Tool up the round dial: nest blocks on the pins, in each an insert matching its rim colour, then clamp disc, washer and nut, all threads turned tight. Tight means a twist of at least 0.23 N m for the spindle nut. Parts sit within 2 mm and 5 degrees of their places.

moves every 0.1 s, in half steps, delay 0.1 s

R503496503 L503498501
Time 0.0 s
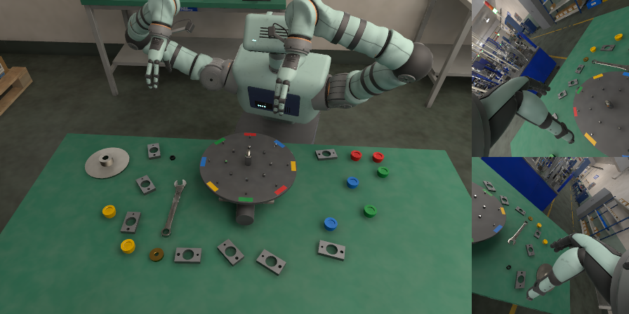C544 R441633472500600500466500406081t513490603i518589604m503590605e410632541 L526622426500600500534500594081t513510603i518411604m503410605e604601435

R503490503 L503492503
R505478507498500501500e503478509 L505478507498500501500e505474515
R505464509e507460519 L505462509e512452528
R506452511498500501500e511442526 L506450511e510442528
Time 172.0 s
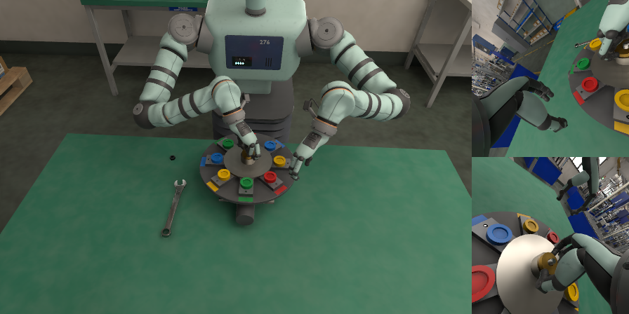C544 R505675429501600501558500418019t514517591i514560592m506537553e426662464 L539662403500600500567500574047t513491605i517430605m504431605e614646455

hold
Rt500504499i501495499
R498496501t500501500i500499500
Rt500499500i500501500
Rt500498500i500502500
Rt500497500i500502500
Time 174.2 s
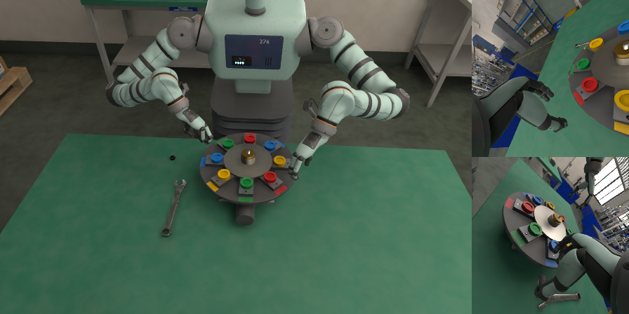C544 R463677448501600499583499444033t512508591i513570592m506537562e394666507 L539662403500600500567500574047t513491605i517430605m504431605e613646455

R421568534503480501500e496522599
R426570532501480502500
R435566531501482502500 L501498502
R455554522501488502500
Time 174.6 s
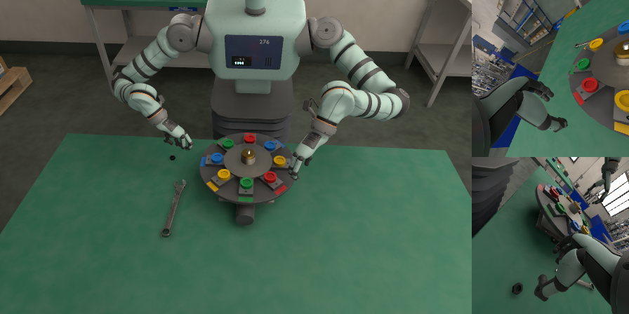C544 R448690454501600500590499455033t512508591i513570592m506537562e394669523 L539662403500600500567500574047t513491605i517430605m504431605e613646455

R475540513
R489522506
R497508503
hold
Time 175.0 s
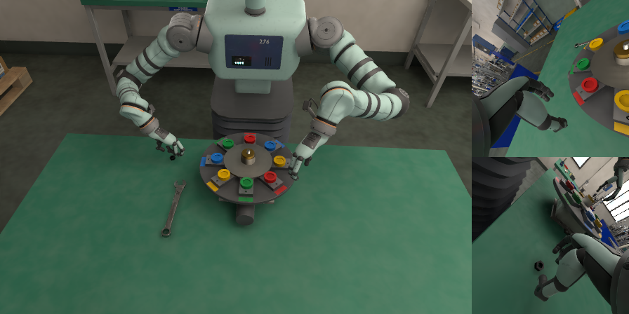C544 R441699457501600500592500460033t512508591i513570592m506537562e395671531 L539662403500600500567500574047t513491605i517430605m504431605e613646455

hold
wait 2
R503498501
hold
R503496501
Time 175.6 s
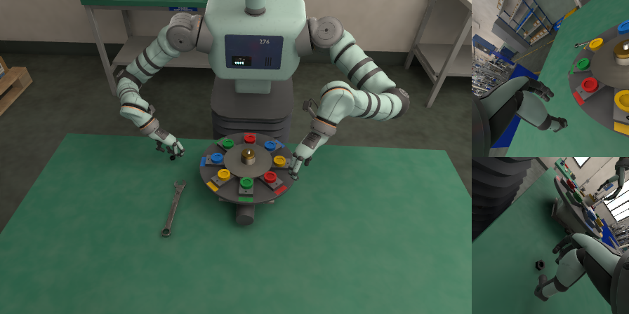C544 R441700457500600500592500460033t512508591i513570592m506537562e395671531 L539662403500600500567500574047t513491605i517430605m504431605e613646455

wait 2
R501498502
R501500502498498501500t500503499i500498499
R501504502498496501500t501509499i501492499e508510497
R501510504500494500500t501505499i501496499
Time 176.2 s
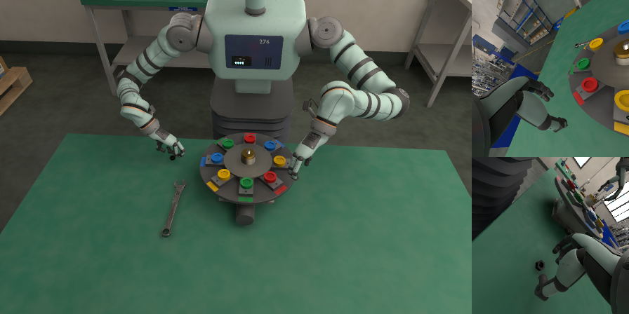C544 R441701457500600500592500462028t513511591i513567591m506537562e396672531 L539662403500600500567500574047t513491605i517430605m504431605e613646455

R501510502500494500500t501505500i501495500
R501506502i501496500
R501504502t500502500
R501504502t500502500
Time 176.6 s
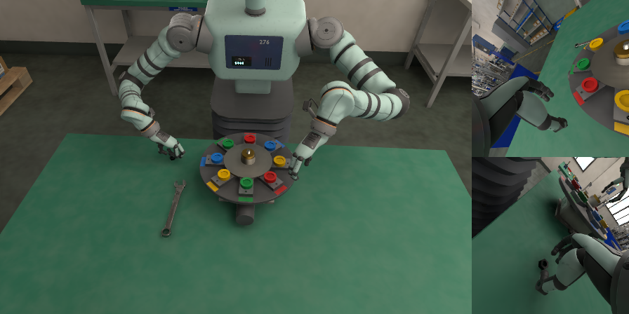C544 R441703457500600500593500464021t513516591i514562591m506537562e397673531 L539662403500600500567500574047t513491605i517430605m504431605e613646454

R503510501t500502500
R503514501t500499500i500498500
R501510502t500502499i500495499m500500499
R499506503t500500499i499500500m500500501
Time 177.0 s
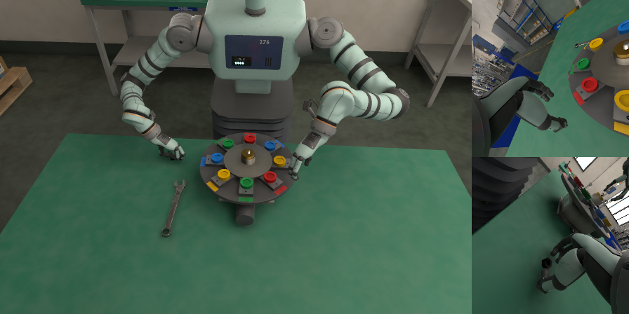C544 R441706457500600500593500464018t513517590i514559591m506537562e398675531 L539662403500600500567500574047t513491605i517430605m504431605e613646454

Rt501501500
hold
hold
Rt500505500i500496501
hold
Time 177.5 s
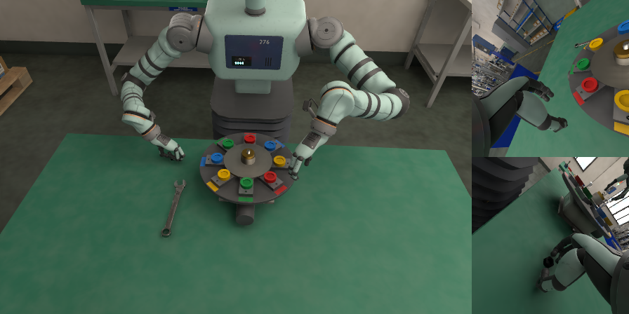C544 R441706457500600500593500464017t514519590i514559591m506537563e399675532 L539662403500600500567500574047t513491605i517430605m504431605e613646454

hold
R501498502t501503500i501495500
Ri501495500
Rt500502500i500495500
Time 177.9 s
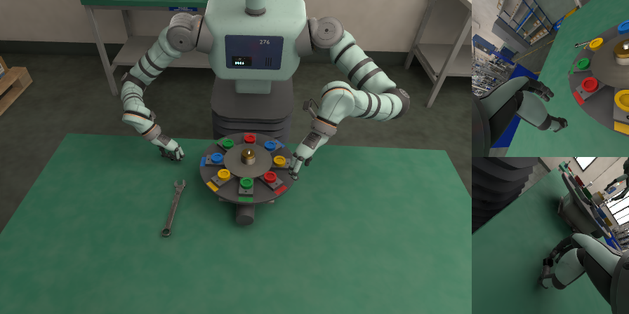C544 R441706457500600500593500464010t514523590i515554591m506537563e398675532 L539662403500600500567500574047t513491605i517430605m504431605e613646454

Rt500502500i500495500
R501496502t499500500i500499500
Rt500501499i500498499m500500499
Rt501503498i501497498m500500497
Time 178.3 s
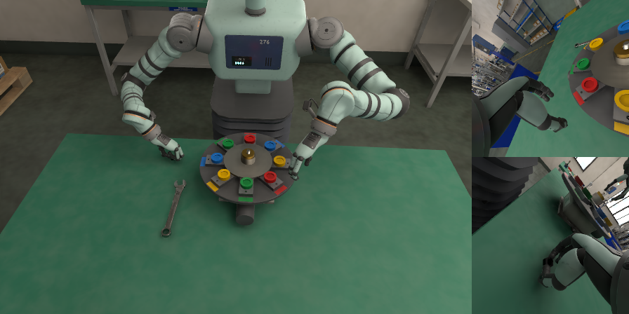C544 R441706457500600500593500464008t514524591i515551592m506537563e398675532 L539662403500600500567500574047t513491605i517430605m504431605e613646454

Rt501505497i501495497
R501498502m500500497
Rt500505499i501494498m500500497
hold
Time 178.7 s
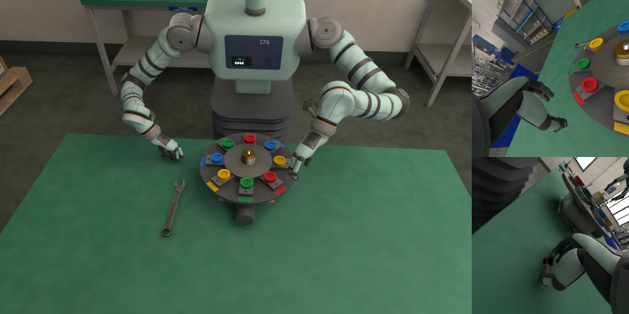C544 R441706457500600500593500464006t515525590i515551591m506537559e398675532 L539662403500600500567500574047t513491605i517430605m504431605e613646454

Rm500500497
hold
hold
R501488502m500500498
R503478501
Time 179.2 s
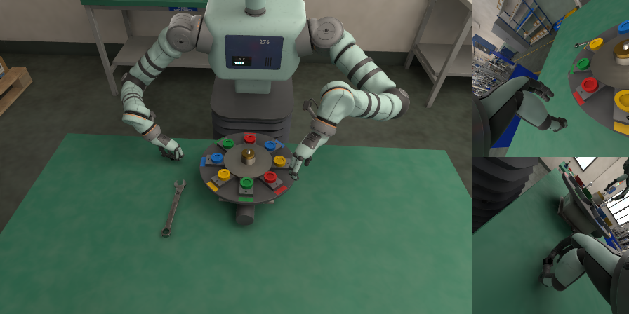C544 R441706457500600500593500464006t515525590i515551592m506537556e398675532 L539662403500600500567500574047t513491605i517430605m504431605e613646454

R509466497500496500500
R521454493500490500500m500501498
R536444488502482499500
R548438481500478500500e487478420
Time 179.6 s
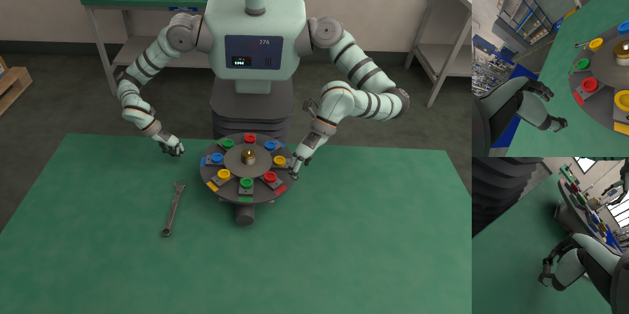C544 R443699456500600500595500467006t515525590i515551592m506537554e395671527 L539662403500600500567500574047t513491605i517430605m504431605e613646454

R561436475500474500500e499480405
R570436471499472498500e508476394
R574438470499470498500e519476390
R579442471499470498500e531478388
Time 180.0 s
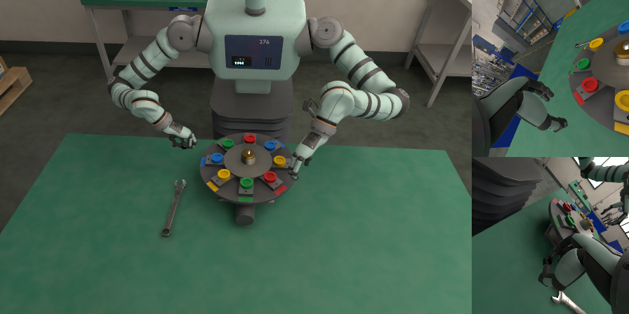C544 R456686450499600500599500486007t515525590i515551592m506538553e394665507 L539662403500600500567500574047t513491605i517430605m504431605e613646455

R582446467500472500500e542476388
R584452467500472500500e554478392
R586456466499470498500e563478402
R586458466499470498500e572476409
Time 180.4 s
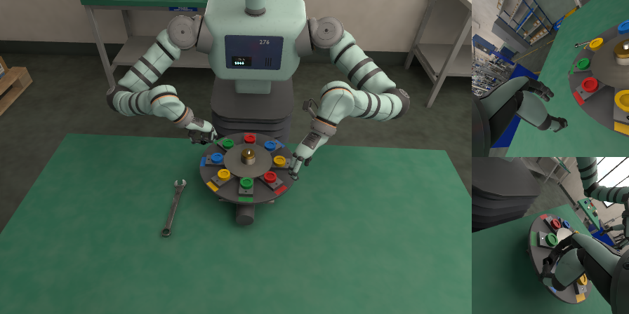C544 R474675443499600500600501509007t515525590i515551592m506538553e402660482 L539662403500600500567500574047t513491605i517430605m504431605e613646454

R586460466499472498500e579474417
R587464465499472498500
R586472466499474498500
R578484469499476498500
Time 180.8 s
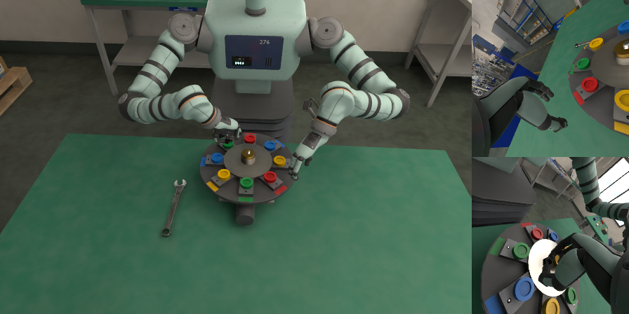C544 R493667434499600501595501531007t515525590i515551592m506538553e419653463 L539662403500600500567500574047t513491605i517430605m504431605e613646455

R554500479499484498500
R528512490
R510512499
hold
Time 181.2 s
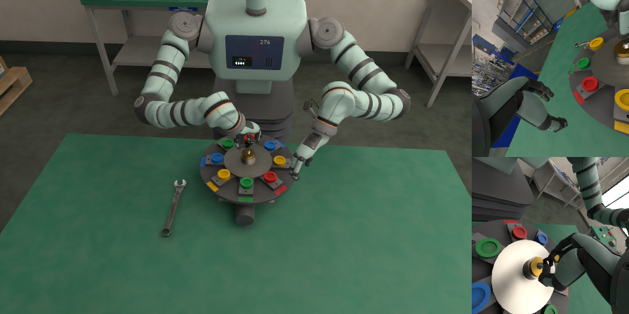C544 R506666429499600501590500543007t515525590i515551592m506538553e432650456 L539662403500600500567500574047t513491605i517430605m504431605e613646455

hold
hold
hold
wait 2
R496498501
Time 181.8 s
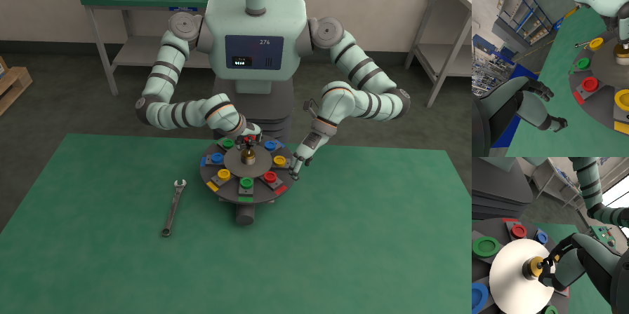C544 R506667429500600501591500542007t515525590i515551592m506538553e432651456 L539662403500600500567500574047t513491605i517430605m504431605e613646455

hold
hold
R499496503
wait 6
R499498503
R501502504
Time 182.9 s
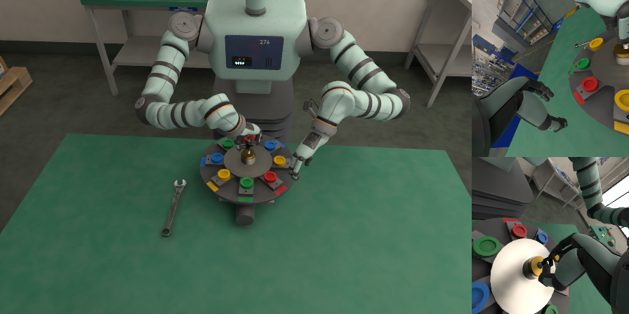C544 R506667429500600501591500542007t515525590i515551592m506538553e432651456 L539662403500600500567500574047t513491605i517430605m504431605e613646455

R501506504
R501506504
R501506504
R499508503
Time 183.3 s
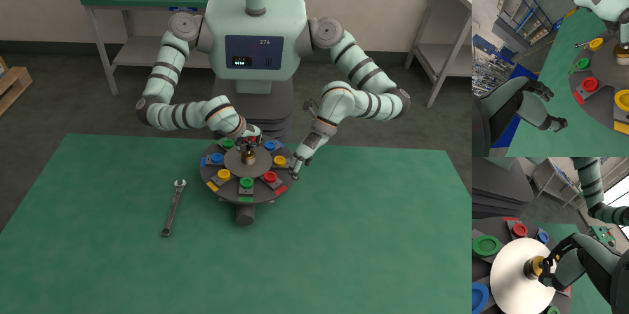C544 R506669429500600501591500542007t515525590i515551592m506538553e432652457 L539662403500600500567500574047t513491605i517430605m504431605e613646455

R499508503e506514504
R499506503
R499504503
hold
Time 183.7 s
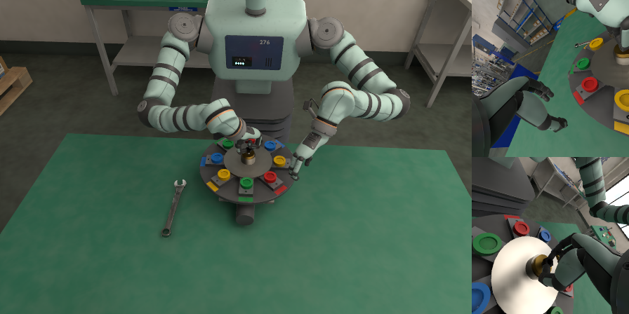C544 R506671429500600501591500542007t515525590i515551592m506538553e433654457 L539662403500600500567500574047t513491605i517430605m504431605e613646455

hold
R499498503500516500500
R499498503500532500500
R498498501500538500500t502506498i501494497
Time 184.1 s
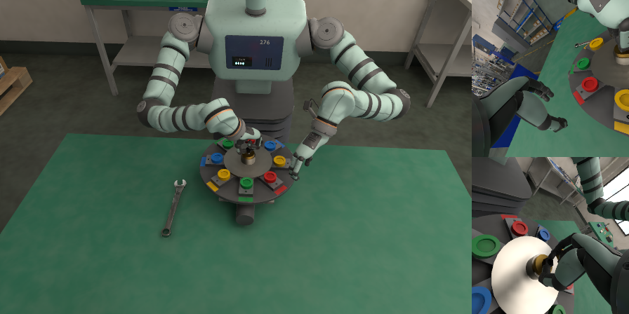C544 R506671429500600501594500534007t514525591i515550592m506538553e432655458 L539662403500600500567500574047t513491605i517430605m504431605e613646455

R498498501500540500500
R499498503498540501500e486518515
R499498503497538499500
R497498503499538498500
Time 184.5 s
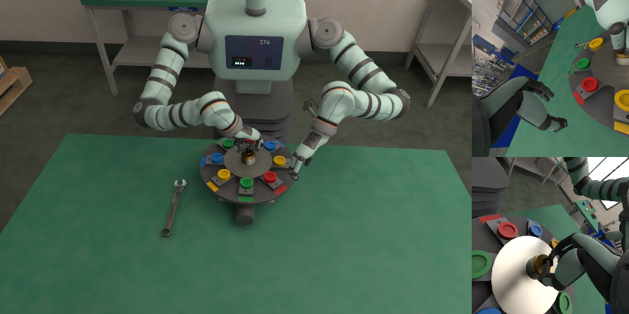C544 R506671429500600500600500505007t515525591i515550591m506538553e428658461 L539662403500600500567500574047t513491605i517430605m504431605e613646455

R497498503500538500500
R499498503500538500500
R499498503500538500500
R497498503500538500500e496508508
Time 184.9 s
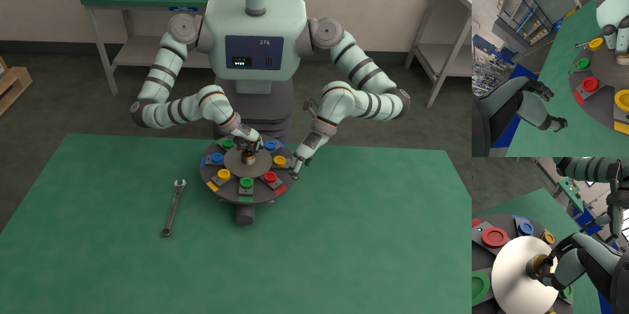C544 R506671429500600500596500472007t515525591i515551592m506538553e425659464 L539662403500600500567500574047t513491605i517430605m504431605e614646455

R497498503500538500500
R499498504500538500500
R499498504500538500500
R498498505500538500500
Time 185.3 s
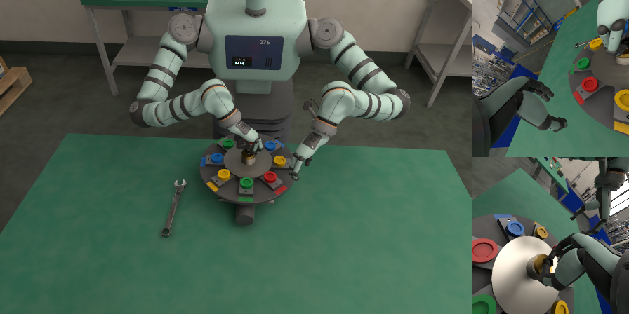C544 R505671429501600500584500445007t515525591i515551592m506538553e424660464 L539662403500600500567500574047t513491605i517430605m504431605e613646455

R499498504500536500500
R499498503500522500500
hold
hold
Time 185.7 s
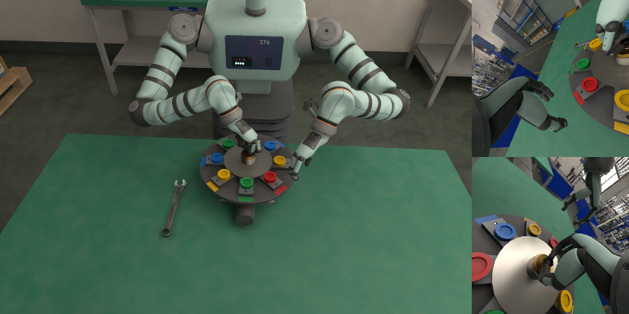C544 R505671429501600500573500432007t515525591i515551592m506538553e424659464 L539662403500600500567500574047t513491605i517430605m504431605e613646455

R499496504t500504499i501495498
Rt500501499i500498499
Rt500499500i500501500
Rt500498500
Rt500498500i500502500
R499496504t500497501i500502500e505508502
R502500518t500497500i500504499
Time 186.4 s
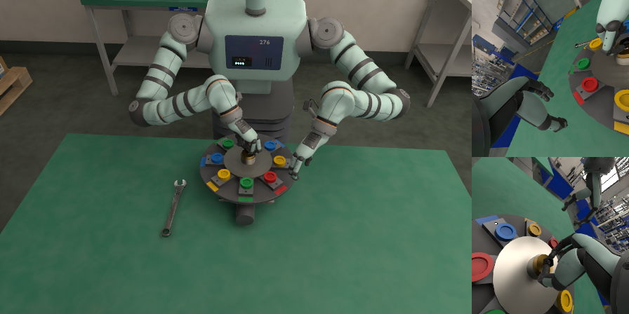C544 R505671429501600500573500432009t515524591i515553592m506538553e424659464 L539662403500600500567500574047t513491605i517430605m504431605e613646455

R504502528t500498500
R494500515498498501500
R485498493498494501500i499502500m500499502
R481498481500494500500m500499504
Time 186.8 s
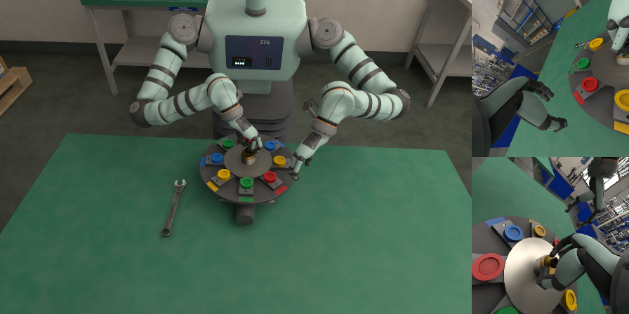C544 R505672432500600499574499433014t515521591i515557591m506538553e423660465 L539662403500600500567500574047t513491605i517430605m504431605e613646455

R481498475500494500500i499500500m500499504
R496498476500494500500
R514498480500494500500i500498500
R523496498500494500500t499500500m500500503
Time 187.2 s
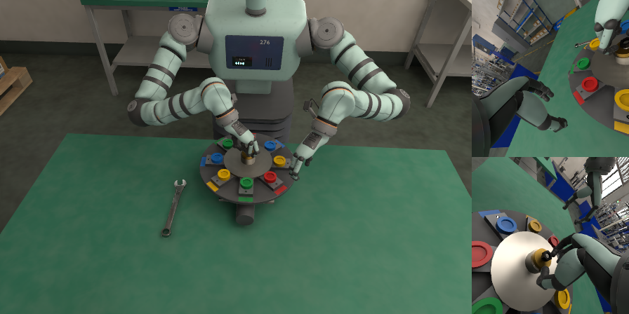C544 R503672427500600500577500436014t515521591i514558591m506537557e423660465 L539662403500600500567500574047t513491605i517430605m504431605e613646455

R523496517500496500500m500500504
R520496527500496500500
R516496528500494500500t502502499
R498498530500494500500t502502499
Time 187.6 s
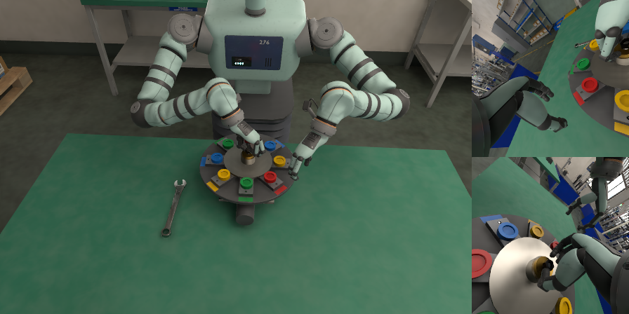C544 R508672430500600500580500440015t513520591i514557592m506537561e426659463 L539662403500600500567500574047t513491605i517430605m504431605e613646454

R478498529500494500500e477510519
R473498507500494500500m500500501
R477498483500494500500
R478498472500494500500
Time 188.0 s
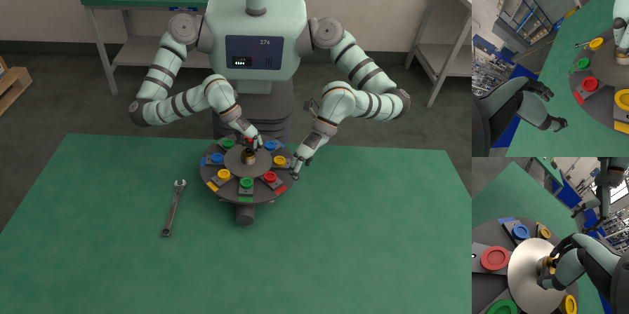C544 R505672433500600500582500443013t514521590i514557592m506537561e422661466 L539662403500600500567500574047t513491605i517430605m504431605e614646455

R478498467498496501500
R502498468500496500500
R528498478500494500500
R532496502500494500500
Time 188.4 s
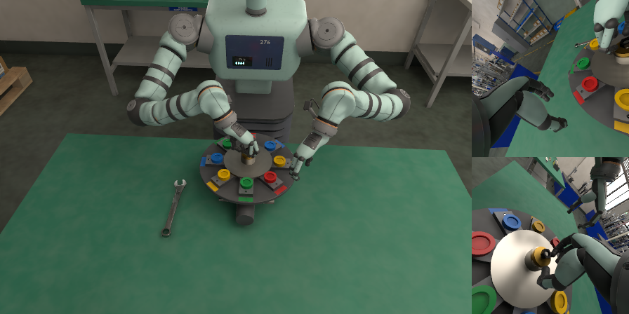C544 R504672426500600500585500447013t514522590i514558592m506537562e425659464 L539662403500600500567500574047t513491605i517430605m504431605e613646455

R524496526499494498500
R521496535499494498500
R519496538500494500500e511510502
R500496536500494500500t505502499
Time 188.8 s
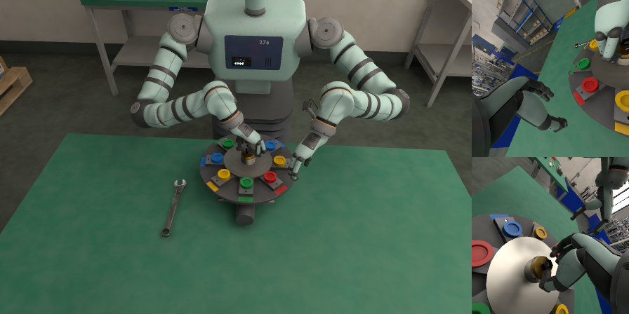C544 R507672429500600500587500451015t510519592i514557592m506537562e426660464 L539662403500600500567500574047t513491605i517430605m504431605e613646454

R471498527500494500500
R466498501500494500500
R477498476500494500500t499500500
R481498469500494500500t499500500
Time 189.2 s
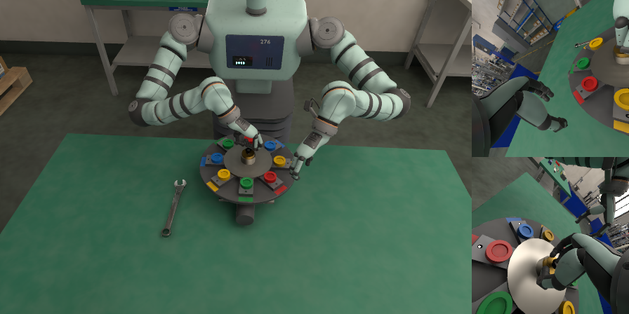C544 R505672433500600500589500455013t515521591i514557592m506537562e422661466 L540662403500600500567500574047t513491605i517430605m504431605e614646455

R483498468501496502500
R507498472500496500500
R534498482498494501500
R532496506498494501500e530506488
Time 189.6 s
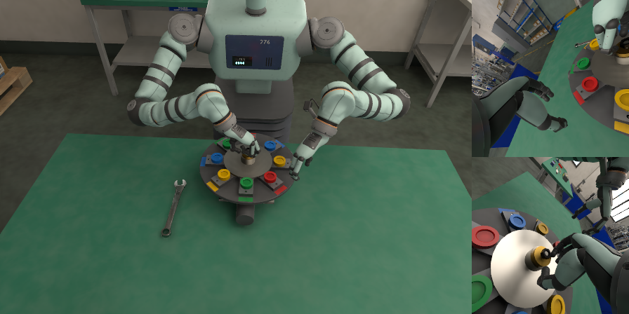C544 R503672426500600501591500459014t514521591i514558592m506537562e423659465 L539662403500600500567500574047t513491605i517430605m504431605e613646455

R518496528500494500500
R515496537499494498500
R516496539499494498500t504501499
R495498535500494500500t505503498
